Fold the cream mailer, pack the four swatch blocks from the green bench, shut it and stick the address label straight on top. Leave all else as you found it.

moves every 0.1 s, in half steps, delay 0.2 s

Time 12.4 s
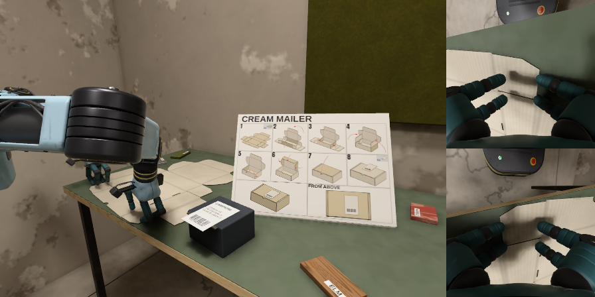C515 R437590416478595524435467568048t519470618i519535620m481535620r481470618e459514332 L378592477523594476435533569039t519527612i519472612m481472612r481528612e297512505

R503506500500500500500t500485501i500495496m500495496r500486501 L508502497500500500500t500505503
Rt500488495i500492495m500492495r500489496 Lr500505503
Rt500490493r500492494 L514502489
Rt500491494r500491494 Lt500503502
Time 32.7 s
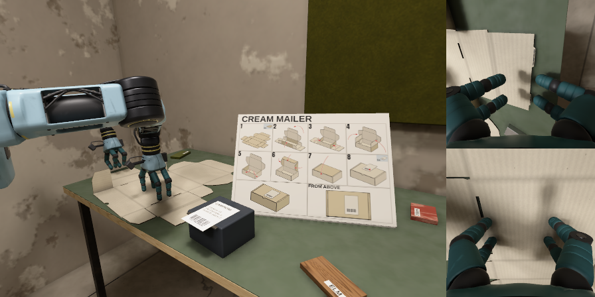C515 R437589454500600500431500572088t519447631i519552631m481549631r481449631e454510383 L382589512524594474436535568039t519528612i519472612m481472612r481528612e300512506

L516508485
L518504481t500501501r500501501
L519504479
L515504483
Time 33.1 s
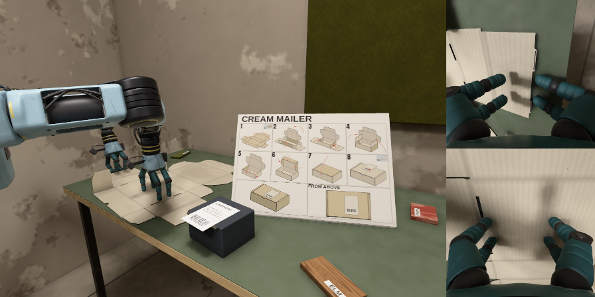C515 R437589454500600500431500572088t519447631i519552631m481549631r481449631e454510383 L383592511524594475436535568039t519527612i519472612m481472612r481527611e302513506

hold
L508504491t500501501r500501501
Lt500501501r500501501
hold
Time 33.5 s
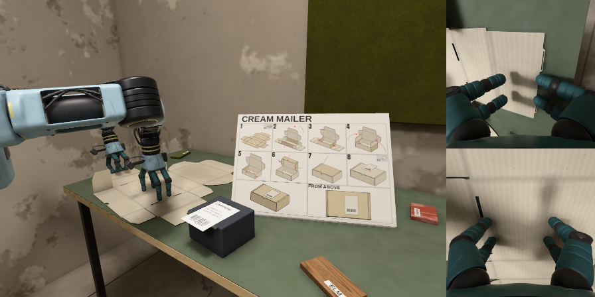C515 R437589454500600501431500572089t519447631i519552631m481548631r481449631e454510383 L384592510524594475435534568039t519528612i519472612m481472612r481528612e303513506

Lr500501501
hold
L508504491
L510504490
L510502490
hold
L508502491
L508500491
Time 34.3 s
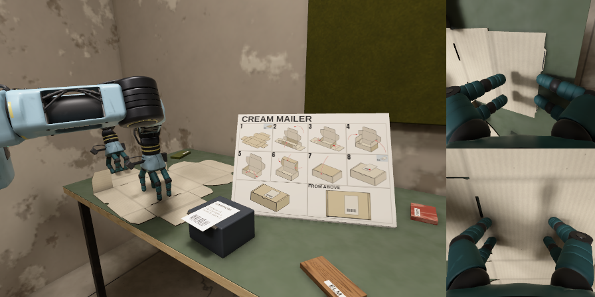C515 R437589454500600501431500572089t519447631i519552631m481548631r481449631e454510383 L385591509523594475435534568041t519529613i519472612m481472612r481529613e303513506

Lr500499499
L508498491t500499499
L508496491
L508494491t500498498
L508492491r500498498
L508490491r500497498
L508490491t500497498
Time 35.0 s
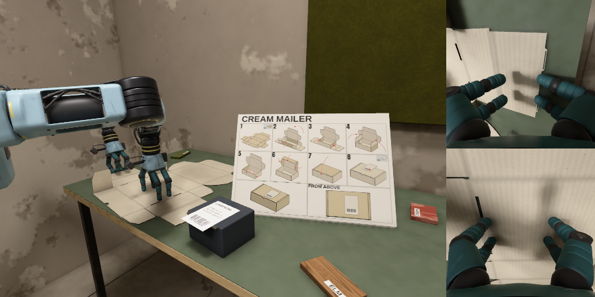C515 R437589454500600501431499572089t519447631i519552631m481548631r481449631e454510383 L385591509524594475435534568041t519530613i519472612m481472612r481530614e303512506

L510488490
L510490490r500497497
L510488490t500497497
L511486489
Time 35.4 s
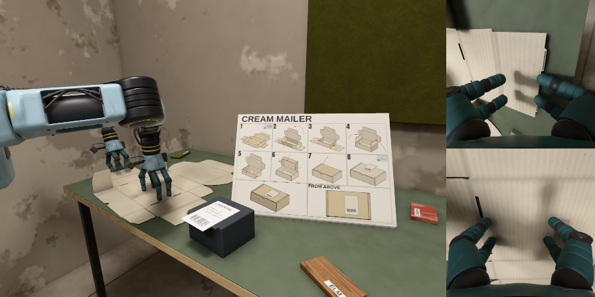C515 R437589454500600501431499572089t519447631i519552631m481548631r481449631e454510383 L385589509524594475435534568041t519529613i519472612m481472612r481529613e302512506

L513484487r500497497
L514484486
L516482485
L519476479r500498499
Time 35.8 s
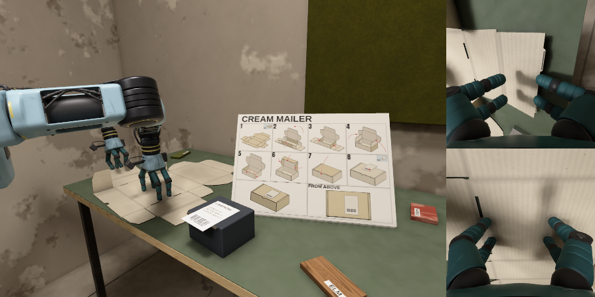C515 R437589454500600501431499572089t519446631i519552631m481548631r481448631e455510383 L385586509524594475435534568039t519528612i519472612m481472612r481528612e302511506

L527470473t500499499
L535462464e517484502
L544462455t500499500e524478501
L544464455t500501501r500501500e527480502
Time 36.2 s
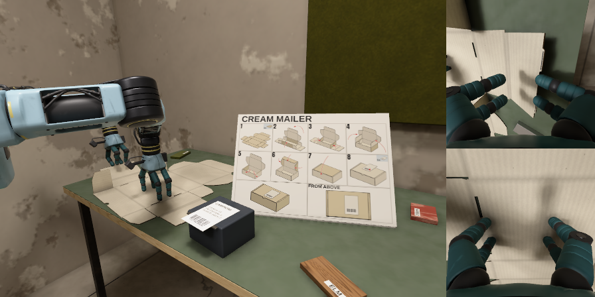C515 R437590454500600501431499572090t519445631i519552631m481549631r481447631e454510383 L387581507524594475435534568038t519527611i519472612m481472612r481527611e303509506

L534474463r500502501
L521484475t500502501
Lt500501501
Lr500501501
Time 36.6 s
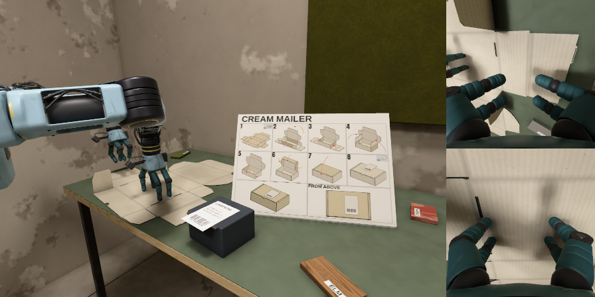C515 R437590453500600500431500572090t519447631i519553631m481550631r481449631e454510383 L394576499524594475436534568039t519527612i519472612m481472612r481527611e308507506

hold
hold
R500526497 L474518531
R500528497 L446538561
L430564576
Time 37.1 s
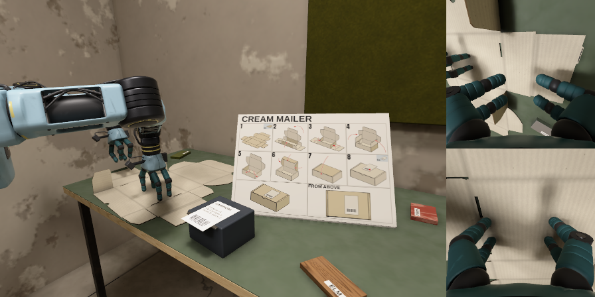C515 R437590453500600501431500572090t519446631i519552631m481550631r481448631e454510383 L394576499524594475436535568040t519528612i519472612m481472612r481528612e307507506

L437578568
L461574541
L487558516e504514502
L506536495e512504503
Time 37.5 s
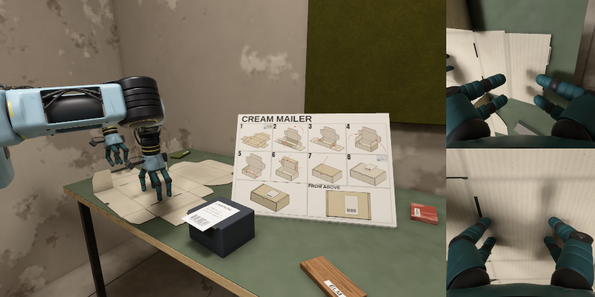C515 R437590454500600501431499572090t519446631i519552631m481549631r481448631e454510383 L385584509524594474436535568040t519528612i519472612m481472612r481528612e301511506

L516518485
L521506481
L521504478
L518502484
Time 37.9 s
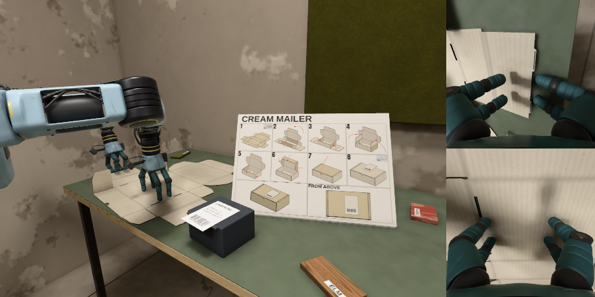C515 R437590454500600501431499572090t519446631i519552631m481549631r481448631e454510383 L383592511524594475436535568039t519528612i519472612m481472612r481528612e302513506

hold
hold
R502528496
hold
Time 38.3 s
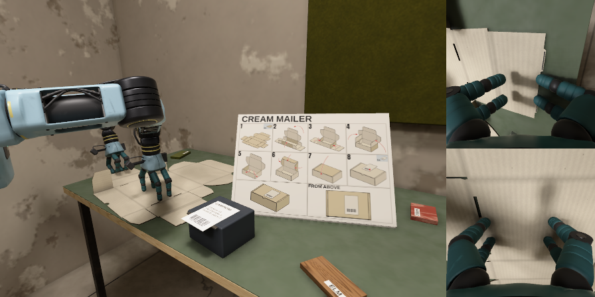C515 R437590454500600501431499572090t519445631i519551631m481548631r481447631e454510383 L385592509524594475435534568040t519529613i519472612m481472612r481529613e303512506

hold
L511504489
hold
L511502489
Lt500499499r500499499
L513500490r500498499
L513498490
Lt500498498r500498498
L511496489r500497498
L511492489
L511490489t500497497r500497497
